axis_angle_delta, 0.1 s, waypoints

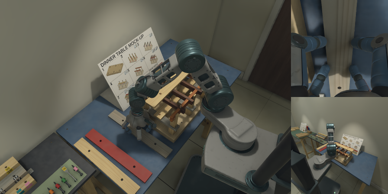R 504 126 846, 0 0 -100, 84 55 0, 72, tips 0 -47 158, 44 0 157, 0 43 158, -44 0 158. Base. Camera 162 686 1881, 30 -57 -76, -88 -47 0

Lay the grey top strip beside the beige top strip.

position: -0.1 0.0 -0.1; rotation: 0.50 0.05 -0.86 0.6; gripper: 5.3; thumb: 0.0 0.8 -0.2; index: -0.9 0.0 -0.2; middle: 0.0 -0.7 -0.2; ring: 0.7 0.0 -0.2
base: 0.0 0.0 0.0
